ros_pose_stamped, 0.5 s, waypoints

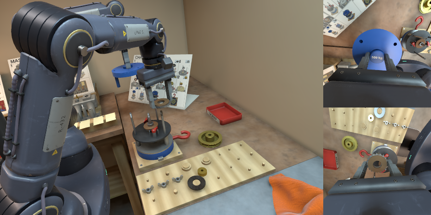R 430 41 239, 0 0 -100, -96 -29 0, 60. L 372 346 313, 0 0 -100, 0 -100 0, 43. Base. Camera 300 -563 525, 19 87 -45, 95 -28 -16
right_pose: {position: {x: 0.4298, y: 0.0406, z: 0.2390}, orientation: {x: -0.803, y: 0.596, z: -0.002, w: 0.001}}
right_gripper: {position: 0.0604}
left_pose: {position: {x: 0.3722, y: 0.3462, z: 0.3126}, orientation: {x: -1.000, y: 0.000, z: 0.001, w: 0.001}}
left_gripper: {position: 0.0433}
base: {forward: 0.0000, left: 0.0000, turn_left: 0.000}

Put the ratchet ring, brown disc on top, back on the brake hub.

right_pose: {position: {x: 0.3856, y: 0.0849, z: 0.1790}, orientation: {x: -0.829, y: 0.560, z: 0.000, w: -0.001}}
right_gripper: {position: 0.0506}
left_pose: {position: {x: 0.3716, y: 0.3462, z: 0.3139}, orientation: {x: -1.000, y: 0.000, z: 0.001, w: 0.000}}
left_gripper: {position: 0.0335}
base: {forward: 0.0001, left: 0.0000, turn_left: 0.000}
